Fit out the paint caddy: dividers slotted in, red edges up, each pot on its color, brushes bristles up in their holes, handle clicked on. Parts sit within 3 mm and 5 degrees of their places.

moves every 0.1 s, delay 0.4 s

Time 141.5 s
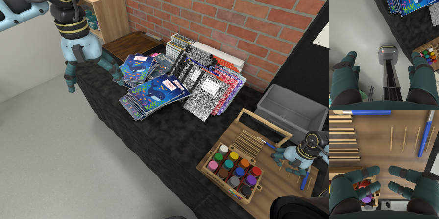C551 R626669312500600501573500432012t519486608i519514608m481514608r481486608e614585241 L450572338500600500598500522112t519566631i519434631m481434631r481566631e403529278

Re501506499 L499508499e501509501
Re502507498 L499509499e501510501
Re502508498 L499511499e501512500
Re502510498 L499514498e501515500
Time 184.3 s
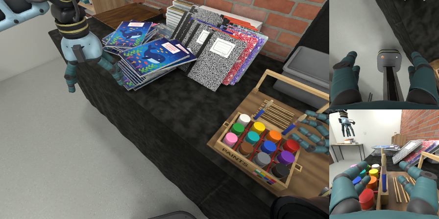C551 R605601319425499566566501575092t519444632i519552632m481552632r481448632e586611236 L450572338500600500598500522112t519566631i519434631m481434631r481566631e403529279

R500476502496500495500t500511500i500489500m500489500r500510500
R501454507490500488500t500512500i500488500m500488500r500512500
R502448524481501479500t500510499i500489499m500489499r500510499
R503458541475501472500t500510499i500490499m500490499r500509499
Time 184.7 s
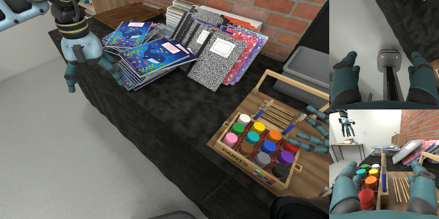C551 R605601319425499566566501575112t519434631i519566631m481566631r481434631e586611236 L450572338500600500598500522112t519566631i519434631m481434631r481566631e403529279

R504472555471501468500t500511500i500489500m500489500r500510500
R505482562470502465500t500512500i500488500m500488500r500511500
R505489565469502464500t500512500i500488500m500488500r500512500
R504494565469502464500t500511500i500488500m500488500r500511500
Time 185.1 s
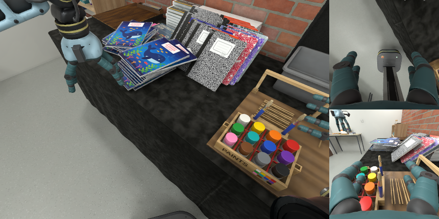C551 R606586327428528563566501575088t519448631i519552631m481552631r481447631e600601239 L450572338500600500598500522112t519566631i519434631m481434631r481566631e403529279

R504500563469502465500t500512500i500488500m500488500r500511500
R507505560470503464500t500512500i500488500m500488500r500512500
R508516554471503464500t500512500i500488500m500488500r500512500e463396586
R506526547473503465500t500506500i500488500m500488500r500512500
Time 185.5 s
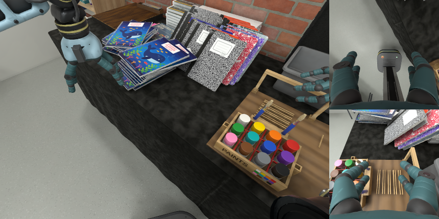C551 R607583349450576542566502575059t519463631i519538631m481538631r481460631e620572258 L450572338500600500598500522112t519566631i519434631m481434631r481566631e403529279

R499524532481501475500t500506500i500495500m500494500r500506500
R497514516i500495500m500495500r500506500
Rt500503499i500496499m500496499r500504499
Rt500506498i500490497m500490497r500510497
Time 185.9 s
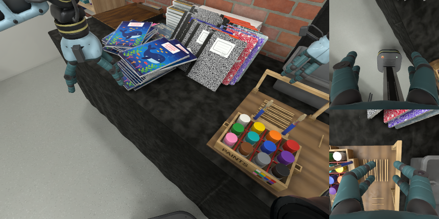C551 R611589368489599509569502572031t519477631i519524631m481524631r481474632e611535287 L450572338500600500598500522112t519566631i519434631m481434631r481566631e403529278

Rt500499500i500499500m500499500r500502500
Rt500498501
R499500500m500504501 L498499500
Re498497503 L499495499e501496501
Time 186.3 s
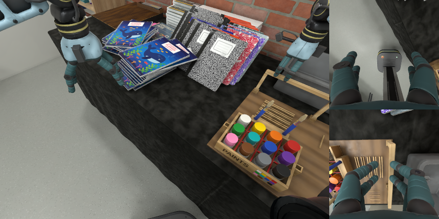C551 R611592372500600501569500572020t519482630i519518630m481518630r481481631e604533295 L451572337500600500598500522112t519566631i519434631m481434631r481566631e403529278

Re499494503 L500490498e501491501
Re499491503 L500486498e501487501
Re499489503 L499483499e501484501
Re499487504 L499480499e501481501
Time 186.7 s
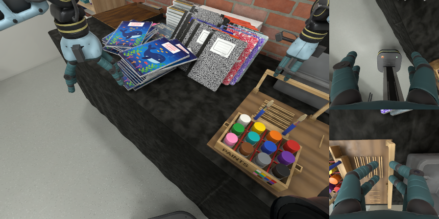C551 R611593372500600501569500572023t519480631i519519631m481519631r481481631e604533295 L450572338500600500598500522112t519566631i519434631m481434631r481566631e403529278

Re499486504 L499477499e501478501
Re499485504 L499476498e501478501
Re499486504 L499476498e501478501
Re498486504 L499476499e501478501
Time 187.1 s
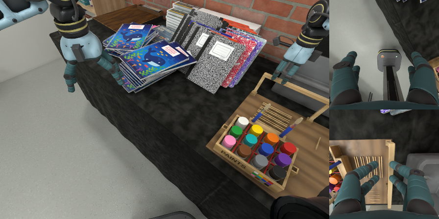C551 R611598372500600501569500572023t519480631i519519631m481520631r481481631e604535295 L450572338500600500598500522112t519566631i519434631m481434631r481566631e403528278

Re498486505 L499477499e501478502
Re497485505 L500480499e501478502
Re497487505 L499483499e501482501
Re497491504 L499487498e501487501
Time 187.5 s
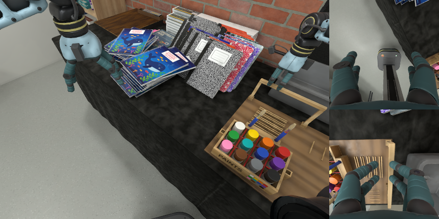C551 R611607372500600501569500572023t519480631i519519631m481520631r481481631e604538296 L450571337500600500598500522112t519566631i519434631m481434631r481566631e403528278

R499497498e498495503 L499490498e501492501
Le501496501
hold
R499499499
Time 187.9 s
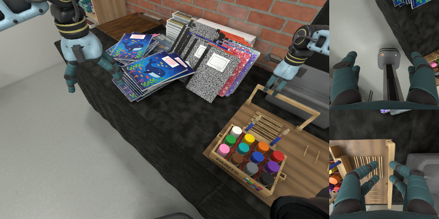C551 R611614372500600501569500572023t519480631i519519631m481520631r481481631e603540297 L450572338500600500598500522112t519566631i519434631m481434631r481566631e403529278

hold
hold
hold
R517501491e502499498
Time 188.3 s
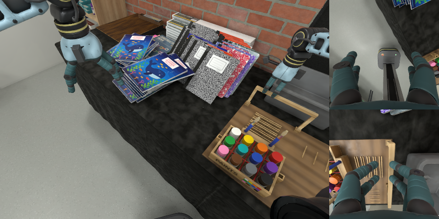C551 R611615372500600501569499572023t519480631i519519631m481520631r481481631e603540297 L450572337500600500598500522112t519566631i519434631m481434631r481566631e403529278

R533504485e504498496
R539509480500499499500e506498494
R533511481e506501494
R521513485e504503496
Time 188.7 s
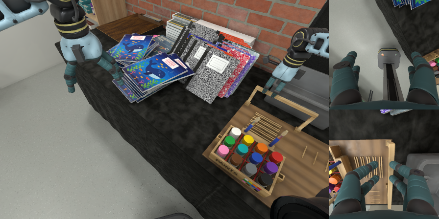C551 R612615372500600501569499572023t519480631i519519631m481520631r481481631e604540297 L450572337500600500598500522112t519566631i519434631m481434631r481566631e403529278

R511512490
R504508494
hold
hold
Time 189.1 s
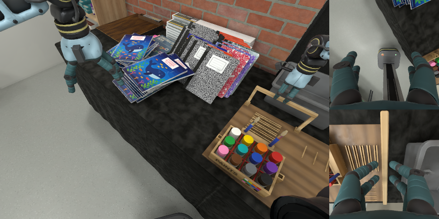C551 R624619366500600501568499573023t519480631i519519631m481520631r481481631e606540294 L450572337500600500598500522112t519566631i519434631m481434631r481566631e403529278

hold
hold
hold
hold
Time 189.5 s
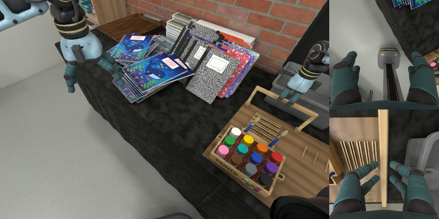C551 R626622365501600501568499573023t519480631i519519631m481520631r481481631e606541294 L450572337500600500598500522112t519566631i519434631m481434631r481566631e403529278

R499498498
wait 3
Rt500506500i500495500m500495500r500505500
hold
Rt500506500i500495500r500506500
Rt500506500i500495500m500495500r500505500
Rt500506500i500495500r500505500
Rt500502499i500498499m500499499r500502499
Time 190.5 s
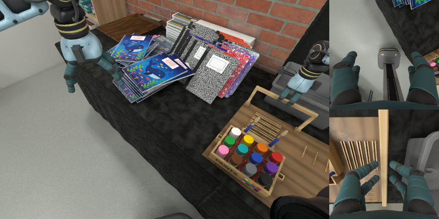C551 R626622365501600501568499573018t519483631i519517631m481518631r481483631e607541294 L450572337500600500598500522112t519566631i519434631m481434631r481566631e403529278

Rt500506497i500491496m500492497r500508496
Rt500511495i500483492m500484493r500515493
Rt500513494i500479490m500480491r500519491
hold
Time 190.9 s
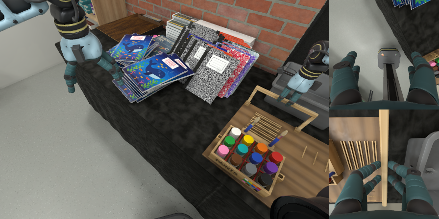C551 R626622365501600501568499573011t519488632i519515632m481515631r481487632e607541294 L450572337500600500598500522112t519566631i519434631m481434631r481566631e403529278

R498494498
R498488498
R494478493
R486468484
R476466472
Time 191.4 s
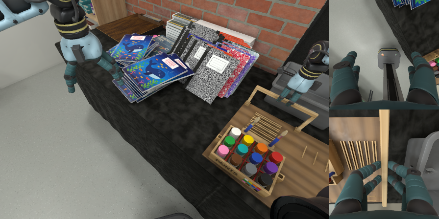C551 R626622365501600501568499573009t519489631i519513631m481513631r481488631e607540294 L450572337500600500598500522112t519566631i519434631m481434631r481566631e403529278

R467473462
R463483457499499501500e529529452
R460492458499498501500e524570459
R459496461e510593470
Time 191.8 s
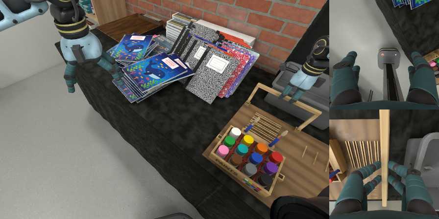C551 R623614361501600501568499573009t519489631i519513631m481513631r481489631e612536285 L450572337500600500598500522112t519566631i519434631m481434631r481566631e403529278

R459497460500499500500
R459497455e496555474
R459498452e499527473
R460499451499500499500e502509474
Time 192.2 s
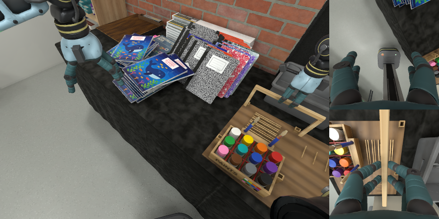C551 R610608348500600501567499574009t519489631i519513631m481513631r481489631e620557270 L450572338500600500598500522112t519566631i519434631m481434631r481566631e403529279

R459499452e504499476
R459500453499499500500e504497477
R458500453e503495480
R461500456e502498484
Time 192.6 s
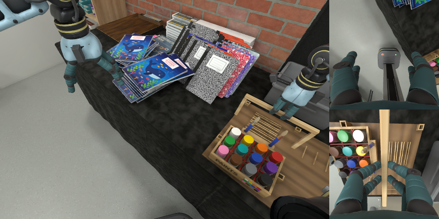C551 R596608333501600502567498575008t519489631i519513631m481513631r481489631e620572260 L450572338500600500598500522112t519566631i519434631m481434631r481566631e403529278

R474500470
R487500485
hold
hold
